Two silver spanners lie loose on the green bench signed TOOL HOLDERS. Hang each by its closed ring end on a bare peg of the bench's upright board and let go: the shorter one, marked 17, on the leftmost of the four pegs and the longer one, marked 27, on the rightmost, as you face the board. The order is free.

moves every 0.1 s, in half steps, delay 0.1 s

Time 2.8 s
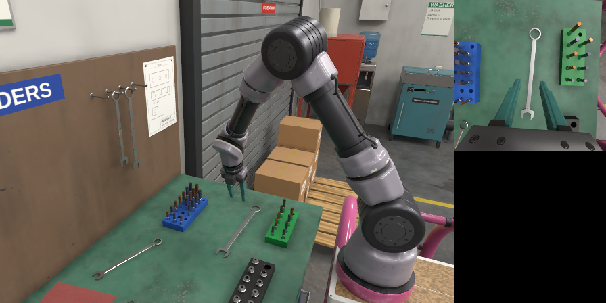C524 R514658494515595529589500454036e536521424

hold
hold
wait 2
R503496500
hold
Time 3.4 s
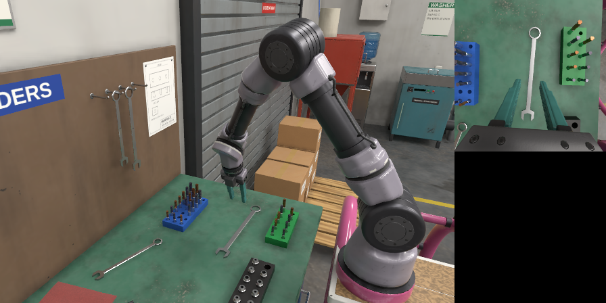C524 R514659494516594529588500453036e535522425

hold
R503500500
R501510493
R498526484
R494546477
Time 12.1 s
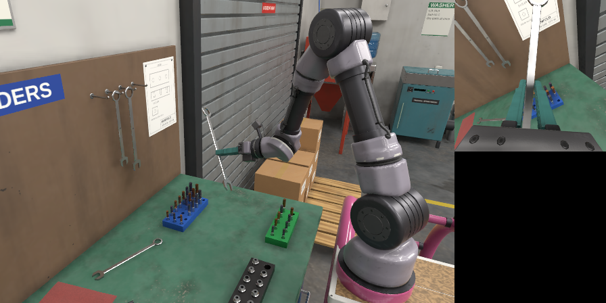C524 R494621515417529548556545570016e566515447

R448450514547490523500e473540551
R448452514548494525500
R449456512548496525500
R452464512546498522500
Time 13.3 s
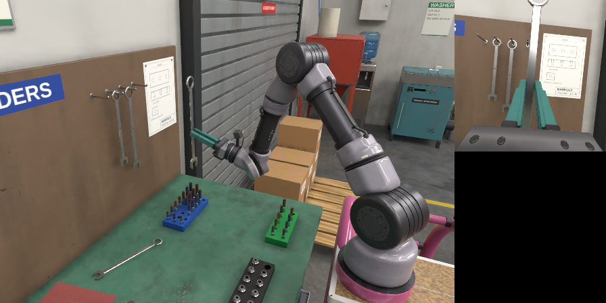C524 R472604521414468539541500591016e552535468

R469504506e483518509
R446510512501500501500e472526509
R431512517e461534506
R417512520
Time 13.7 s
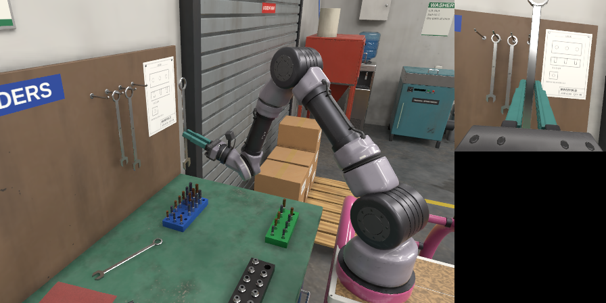C524 R463606524414468539541500591016e549538470

R413510527499500501500
R417508528
R425504525
R440498522501500501500e469532503
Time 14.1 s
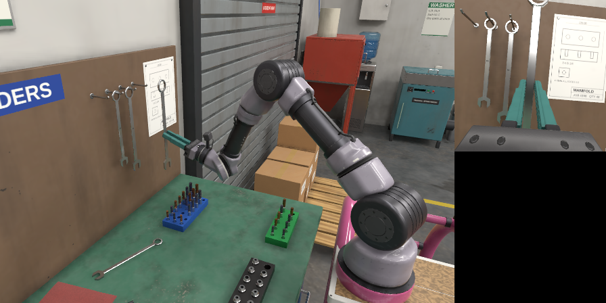C524 R444609529414467539541500591016e538546469

R452496521
R461498520
R464498518
R466500518
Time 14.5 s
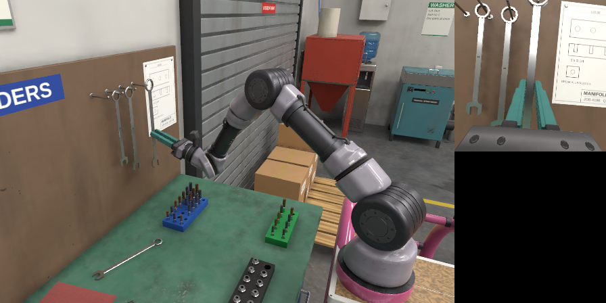C524 R433610534414467538541500591016e532552469

R468502516
R471508513
R478514512
R489512506
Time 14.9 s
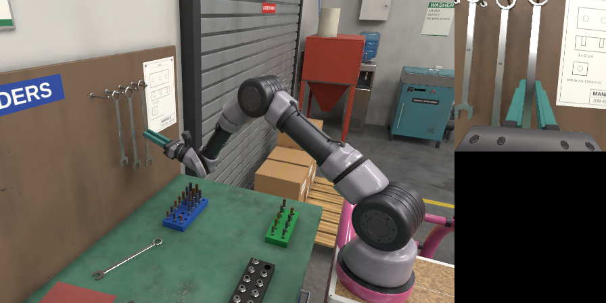C524 R426612537414467539541500591016e527558469

R497510503
R501504501
hold
hold
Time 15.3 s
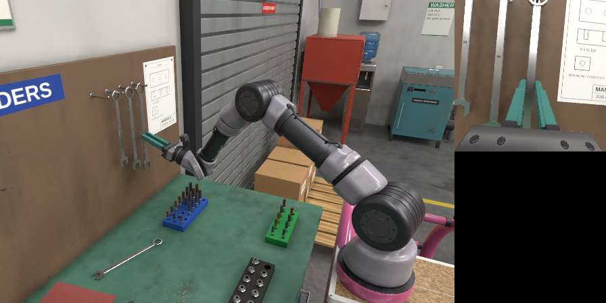C524 R425614538414467539541500591016e525561470

hold
R501496499500500500520
hold
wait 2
R503496500
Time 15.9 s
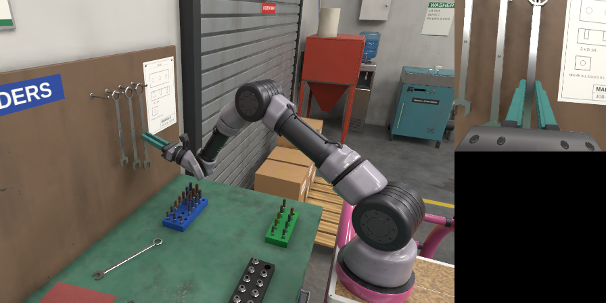C524 R425614538414467539541500591016e525561470

hold
hold
hold
hold
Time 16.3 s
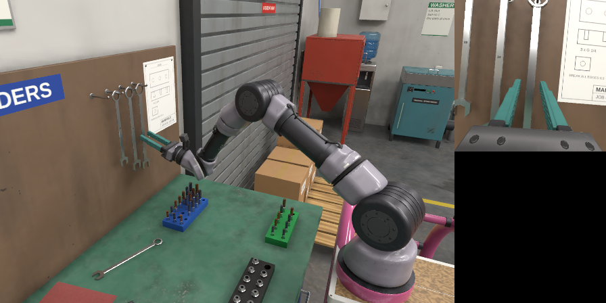C524 R425614538414467539541500591036e525561470

hold
R520500488e511494508
R536504474
R544510454494498497500
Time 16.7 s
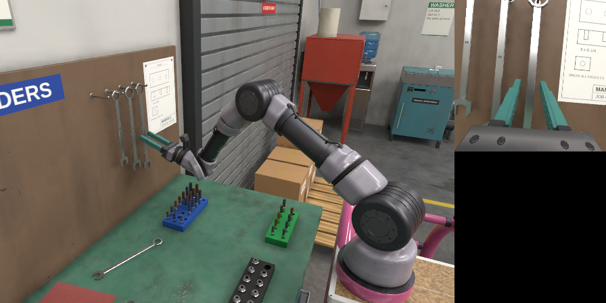C524 R426614537414467539541500591036e526560470

R538516431487496493500
R524524423474496483500
R511532425463496475500e511436452
R503534433456496474500
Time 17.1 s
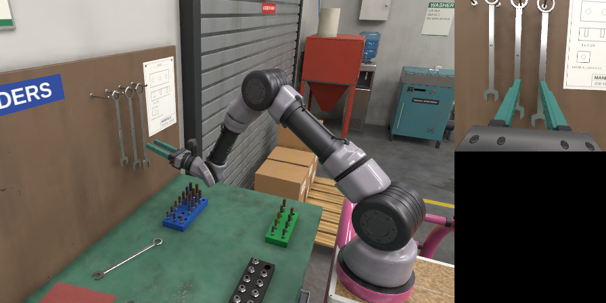C524 R433619523411477540539507592036e530551466

R499534441453500474500
R495534445453504474500
R495534445452508475500
R495534448452510478500
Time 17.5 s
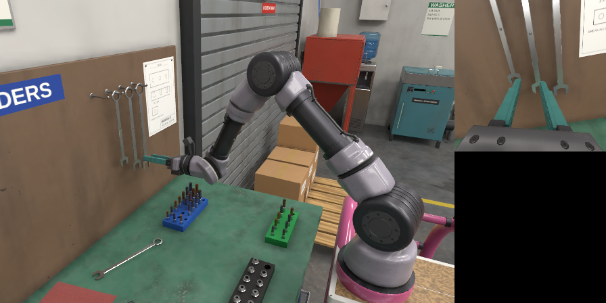C524 R432627510410508542543530585036e532538454

R493534446452512478500e509470464
R493534449452516478500e507476470
R492536448452518481500
R492538448450520482500
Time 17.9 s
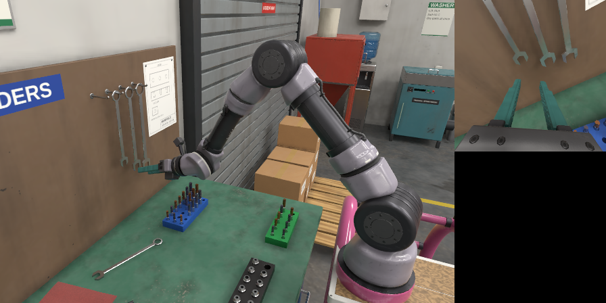C524 R430635498417538542556551565036e533531446

R491538446450522482500
R489538448452524484500
R489540448452524487500
R489544448452526487500
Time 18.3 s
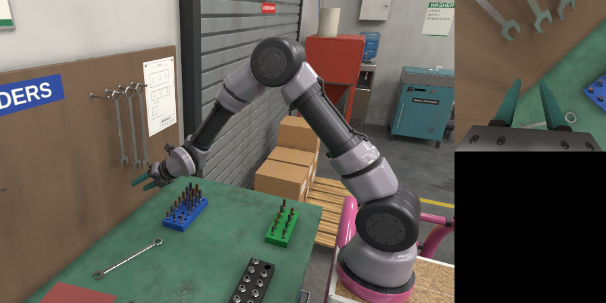C524 R428644487430561536571562534036e531530440

R489546448452528487500
R488548446452528487500
R489548451452528487500
R489552451452526487500
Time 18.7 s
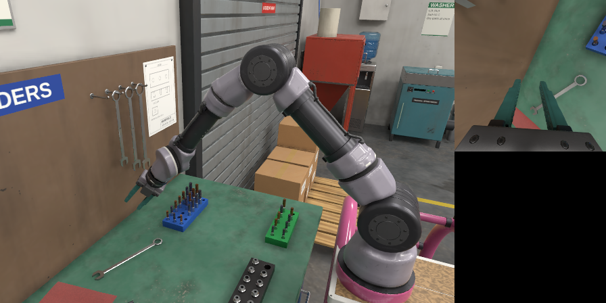C524 R425654475442578523580560495036e524534435

R488554452453526485500
R489558454454528484500e456550499
R491564455454528484500e455558504
R492568462454526481500
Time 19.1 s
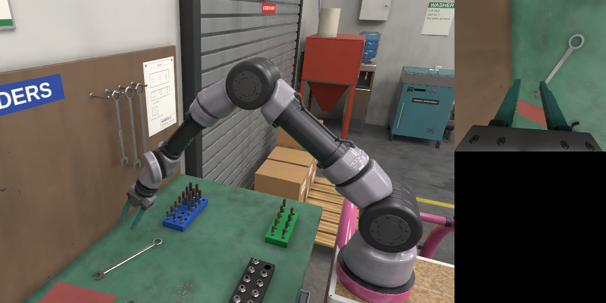C524 R421667464454589503581543459036e516543435

R494570466456524480500
R497564475463520481500
R501554484470516482500
R504540490479512485500
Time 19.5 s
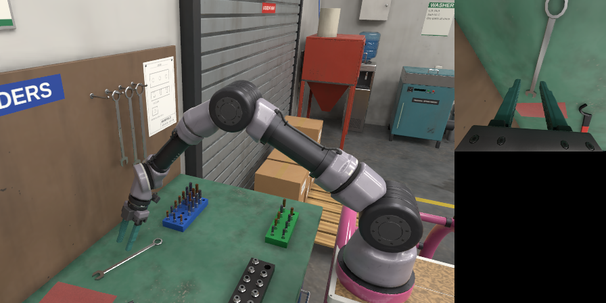C524 R419682457466592481575514435036e507558439

R504528496487508490500
R504512499494504494500
R503502500499502499500
hold
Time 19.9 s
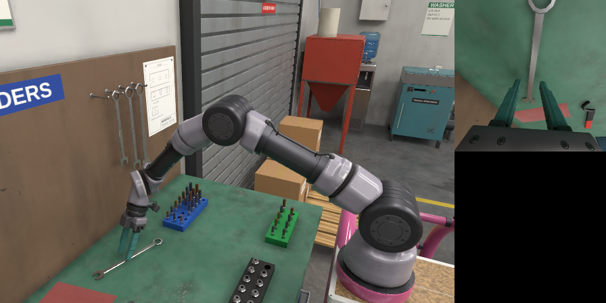C524 R420689456473592473571500429036e503566441

R501496501
R501498501
R500508497
R498516493500498500500
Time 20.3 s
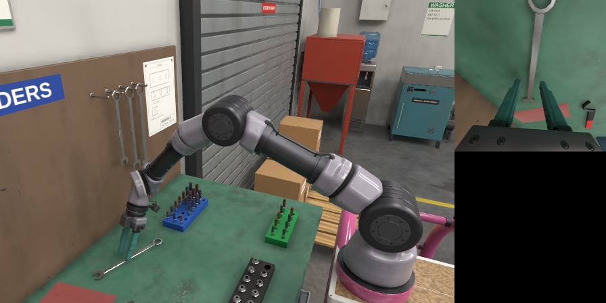C524 R420689456473592473571500429036e503566441

R498518493
R501516496
R501508499
hold
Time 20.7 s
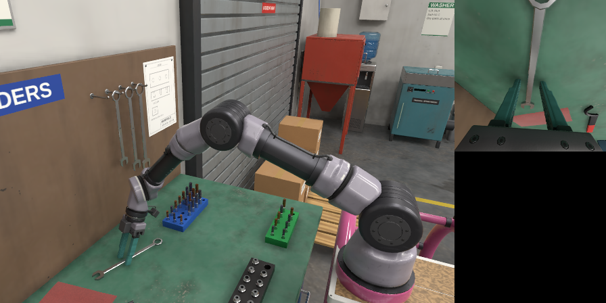C524 R419693454473592473571500430037e502569441

R501500501500500500464
hold
hold
hold
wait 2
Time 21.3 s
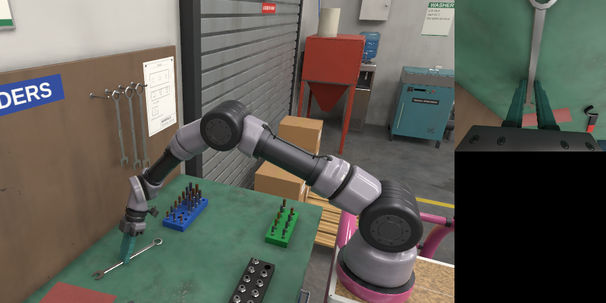C524 R419693455473592473571500430012e502570441

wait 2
R504484499
R504466499
R501442501
R503428503
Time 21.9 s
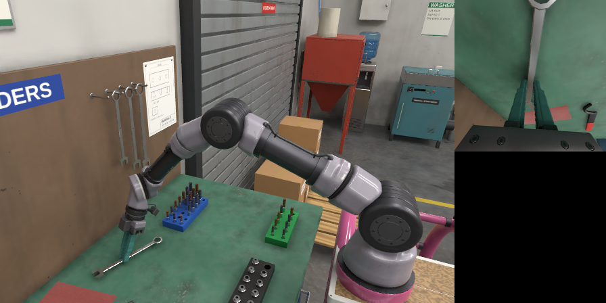C524 R419690454473592473571500430012e503567440

R503412506503498503500
R504402507506494506500
R504404510517484514500
R503416514530474521500e536430474
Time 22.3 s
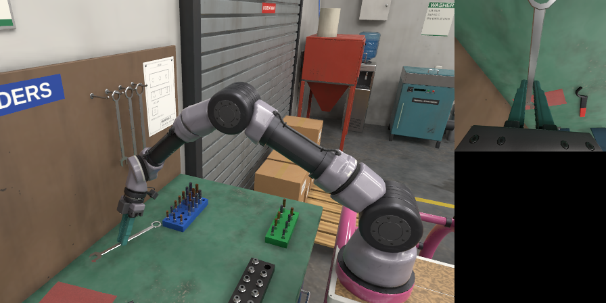C524 R419673455472592474573503431012e508555438

R505428515536470523500e536436471
R503434517539470523500e538442478
R505436518539468521500e538448481
R505436518541468518500e538452481
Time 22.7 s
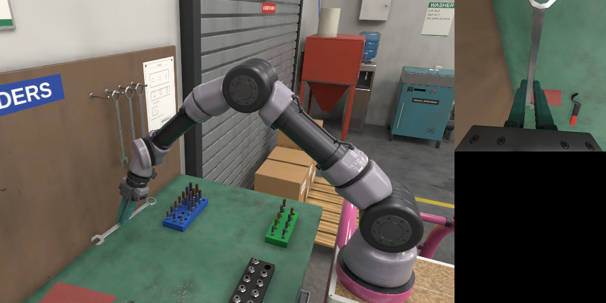C524 R420657459460591491582531452012e517541432

R506438520543470516500e536456482
R507438521541468515500e536460482
R507438521543468513500
R507438524544468512500
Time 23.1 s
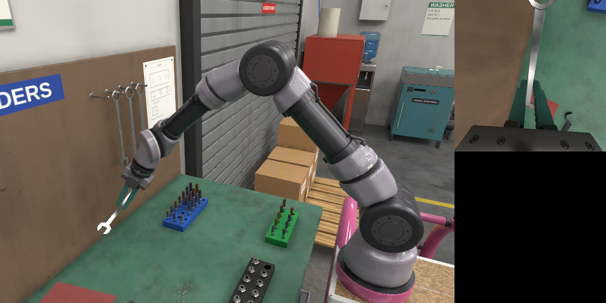C524 R421644463450586508585551487012e525531428

R507436524543468511500
R509436525543468511500
R509438525544470509500
R508438527545470508500
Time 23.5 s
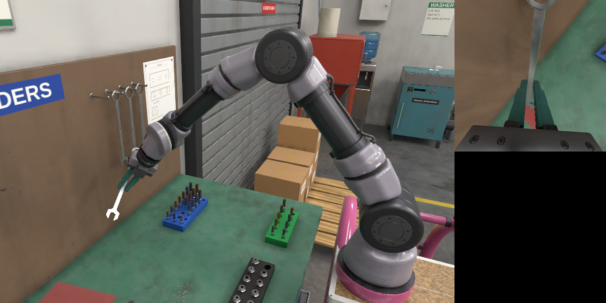C524 R422631468439576521579556525012e533523426

R506436528545470508500
R508436530544470506500
R506438531545472505500
R505438532547472506500
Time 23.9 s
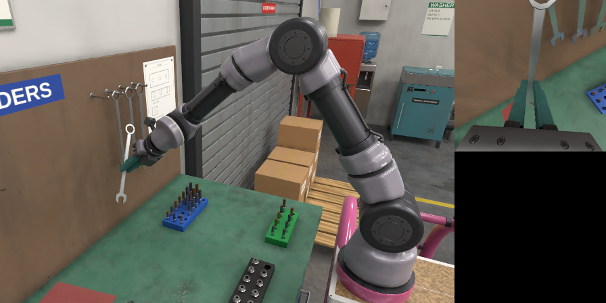C524 R423618474430564531567545560012e539519424

R502438532547474506500
R499438535547476506500
R492448534545478505500
R486458534540482505500e483506486
